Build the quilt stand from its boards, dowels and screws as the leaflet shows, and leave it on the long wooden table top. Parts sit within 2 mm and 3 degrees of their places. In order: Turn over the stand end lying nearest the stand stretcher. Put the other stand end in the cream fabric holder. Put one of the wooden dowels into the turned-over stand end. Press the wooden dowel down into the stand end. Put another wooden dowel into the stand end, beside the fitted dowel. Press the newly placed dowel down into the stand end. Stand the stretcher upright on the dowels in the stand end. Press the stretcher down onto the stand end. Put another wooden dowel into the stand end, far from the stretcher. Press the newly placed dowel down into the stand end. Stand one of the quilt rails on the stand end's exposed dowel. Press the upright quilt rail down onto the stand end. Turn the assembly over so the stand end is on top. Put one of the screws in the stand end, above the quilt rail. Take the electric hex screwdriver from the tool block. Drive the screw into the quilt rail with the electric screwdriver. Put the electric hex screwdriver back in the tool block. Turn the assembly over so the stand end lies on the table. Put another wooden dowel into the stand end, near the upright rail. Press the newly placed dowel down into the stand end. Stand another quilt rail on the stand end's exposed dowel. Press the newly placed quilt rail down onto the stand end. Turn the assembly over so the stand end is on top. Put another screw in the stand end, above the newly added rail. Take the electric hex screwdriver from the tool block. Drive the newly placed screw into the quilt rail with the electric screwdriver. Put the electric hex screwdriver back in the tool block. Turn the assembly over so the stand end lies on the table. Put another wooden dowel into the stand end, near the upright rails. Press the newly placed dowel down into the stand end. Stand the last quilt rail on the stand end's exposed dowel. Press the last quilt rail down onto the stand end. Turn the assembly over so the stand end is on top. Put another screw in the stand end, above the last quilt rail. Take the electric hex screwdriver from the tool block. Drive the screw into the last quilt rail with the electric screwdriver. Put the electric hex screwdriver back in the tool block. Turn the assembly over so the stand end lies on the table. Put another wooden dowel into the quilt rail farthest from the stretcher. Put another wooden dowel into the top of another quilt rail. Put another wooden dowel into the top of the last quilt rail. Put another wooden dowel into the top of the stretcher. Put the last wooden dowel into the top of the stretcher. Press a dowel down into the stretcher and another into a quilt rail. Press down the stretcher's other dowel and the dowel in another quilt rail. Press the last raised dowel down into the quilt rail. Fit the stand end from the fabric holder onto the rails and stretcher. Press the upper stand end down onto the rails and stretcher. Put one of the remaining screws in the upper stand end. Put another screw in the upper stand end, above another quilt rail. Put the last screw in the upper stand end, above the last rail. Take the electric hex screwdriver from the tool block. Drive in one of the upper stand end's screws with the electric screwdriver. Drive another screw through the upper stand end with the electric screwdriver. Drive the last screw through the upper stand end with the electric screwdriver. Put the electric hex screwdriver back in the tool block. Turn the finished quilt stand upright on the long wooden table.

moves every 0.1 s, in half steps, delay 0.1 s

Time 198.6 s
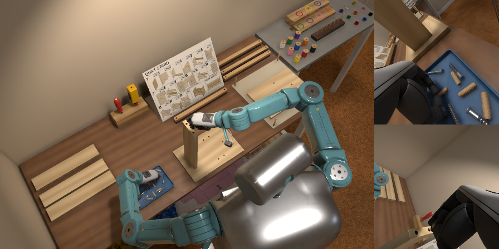C559 R506793423468592524409463518000t521544580i517548624m506544574e612760437 L456893402500600500423500436000t518463605i519446607m506456565e454821325

L500482500t501490495i502510494
L500480500
L500478500m500500499
L500476500
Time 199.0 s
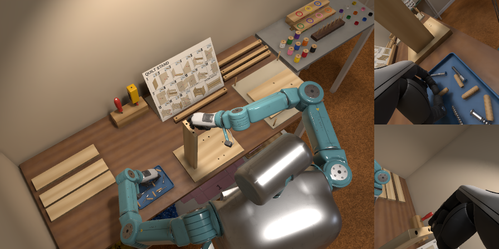C559 R506793423468592524409463517000t521544580i517548624m506544574e612760437 L456889402500600500423500436000t518462605i520446608m506455564e453819324

L500476500
L500484500
hold
hold
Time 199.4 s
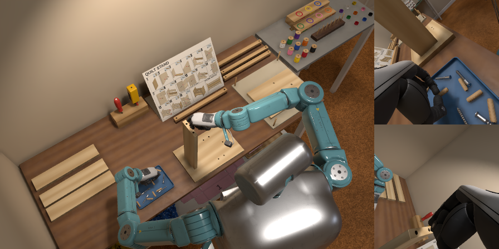C559 R506793423468592524409463517000t521544580i517548624m506544574e612760437 L456885402500600500423500436000t518462605i520446608m506455563e452818323

hold
R519492508496504504500 L520494500504502502500
R543484516489506509500 L546488500510504505500
R568474524483510513500 L574480498517508510500
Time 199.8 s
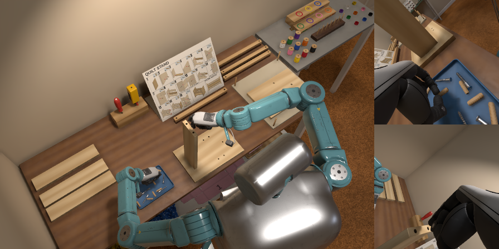C559 R510791425465591521410461521000t521544580i517548624m506544574e617761437 L460884402498600503422501437000t518462605i520446608m506455563e452818320

R584466529481514514500 L593476498521510512500
R595460534476516518500 L606472499523510512500
R601460535474516520500 L612470500525512512500
R607460537474516520500 L616470500527512514500
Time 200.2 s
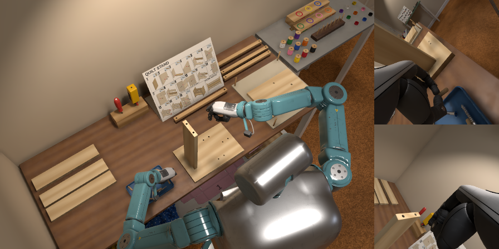C559 R529783431456589511419455537000t521544580i517548624m506544574e640764436 L480879402490597520418503443000t518462605i520446608m506455563e453819313

R607458537474516520500e626504457 L619470498527512514500
R605460537474516520500e619504446 L619468498527514514500
R599472535474516518500e612506439 L614470502527514514500
R584516529479514514500e591526442 L605478517527512512500
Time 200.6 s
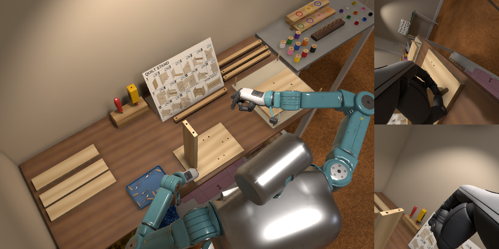C559 R550775438444583501431453555000t521544580i517548624m506544574e665765426 L505872403482590539412504452000t518462605i520446608m506455563e461827310

R566562524483510511500e573538446 L593486538525510512500
R552594521487508509500 L577498567523510514500
R549606518487508509500 L563510590523512514500
R547610518487508509500 L558514599523512514500
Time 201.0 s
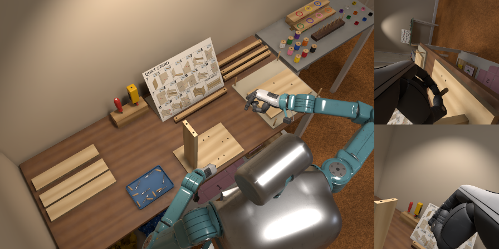C559 R563792442437578496439454564000t521544580i517548624m506544574e679773415 L521871416478580555409503459000t518462605i520446608m506455563e474837320

R547610518489508509500 L558514601523510512500
R547610518489508509500 L558516599523510512500
R547608516489508509500 L556516597521510512500
R543598514489506507500 L551514589519510512500
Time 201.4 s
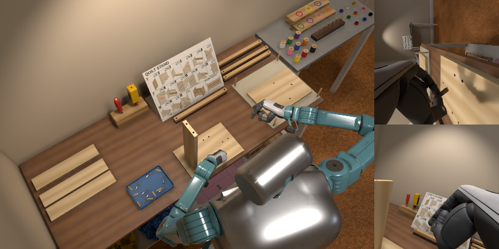C559 R573817446431572493447456572000t521544580i517548624m506544574e685780406 L535874440475567570406500467000t518462605i520446608m506455563e486841336

R539588511490506505500 L545512580517508510500
R535582511492506505500 L542512576517508510500
R535586511492506505500 L542512578517508510500
R539590511489506507500 L544514578517508510500t501491496i501511493
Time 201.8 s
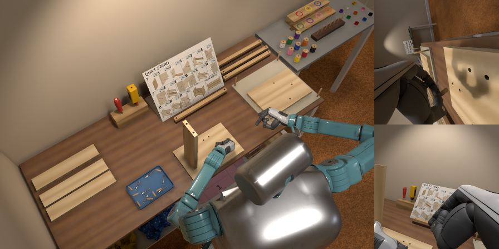C559 R580832448428569492451458576000t521544580i517548624m506544574e686788402 L543875454475557578404497472000t518462605i520446608m506455563e496839350

R543596514489506507500e497538488 L535522565513506507500
R545604516489508509500e490536497 L524532546510504505500
R547608518489508509500e484540501 L512536525506502503500
R547610516487508509500 L503530508
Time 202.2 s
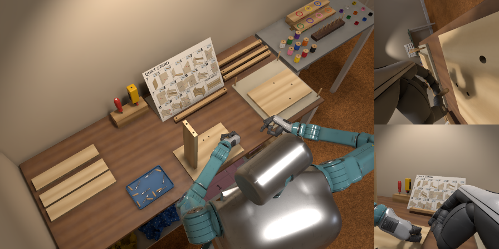C559 R589853452423563490457461581000t521544580i517548624m506544574e684796400 L549881465476550583403496474000t518463606i522446608m506455563e505836359

R547610514487508507500 L498520500
R547610514487508507500e467552509
R543598514489508507500e463548513
R535580513492506505500
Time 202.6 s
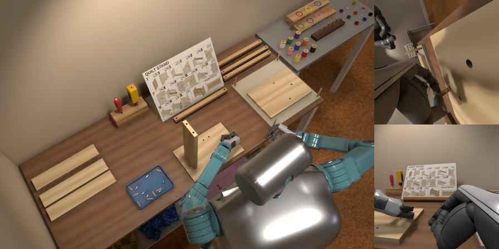C559 R598875454419557489464466587000t521544580i517548624m506544574e678807402 L549883465476549583403496474000t518463606i522446608m506455563e505836359

R525558510496504504500 L500500500
R518540506496504502500
R510522503
hold
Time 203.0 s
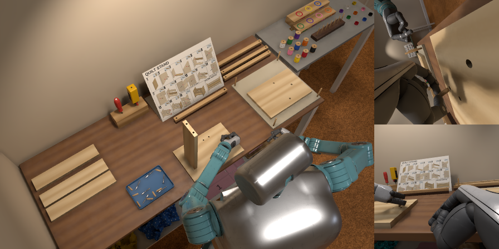C559 R602884456417555489467468589000t521544580i517548624m506544574e673812403 L549883465476549583403496474000t518463606i522446608m506455563e506836360

hold
hold
hold
Lt502490495i500511492
hold
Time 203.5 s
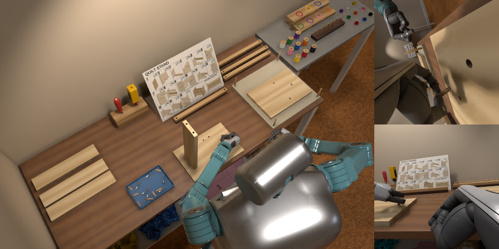C559 R602884456418556489467468589000t521544580i517548624m506544574e673812403 L549883465476549583403496474000t518463606i520446608m506455563e506836360

R500498500
Li502510493
R500498500
hold
